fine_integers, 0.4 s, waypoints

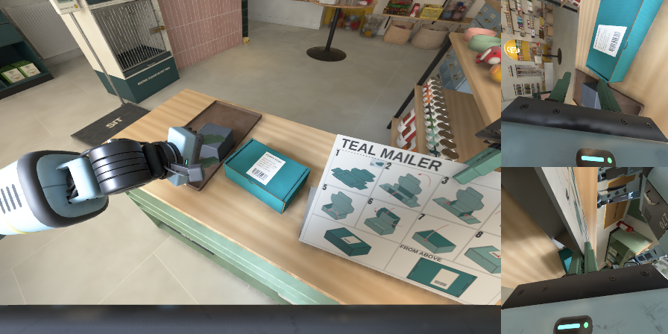R 411 -402 254, -23 60 -77, -80 32 50, 3. L 524 85 211, 68 -55 -49, -37 31 -87, 50. Base. Head 0 50. Camera 197 0 539, 64 0 -77, 0 -100 0
41130,-40239,25366,-14380,24668,10287,269,52354,8512,21058,-10141,21606,-12661,5000,0,0,0,-2,8794

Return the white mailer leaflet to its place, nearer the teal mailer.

41370,-39862,24825,-14346,24660,10356,21,52344,8534,21061,-10133,21610,-12673,5000,5,12,0,17,8785
